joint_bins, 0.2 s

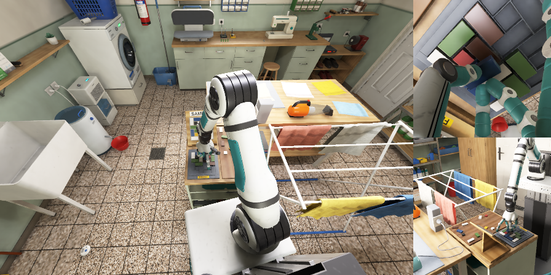R joints -7 38 115 -1 26 -64, 524 53 67, 0 -1 -100, 32 95 0, 11, tips 0 -15 146, 93 -30 144, 6 11 146, -7 11 146, -89 -29 145. Torso joints 805. Base. Camera 17 169 885, 61 -15 -78, -24 -97 0

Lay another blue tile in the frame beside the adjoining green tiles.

105 126 134 126 125 139 0 128 128 128 127 128 129 128 128 128 128 128 128 128 128 128 128 128 128 128
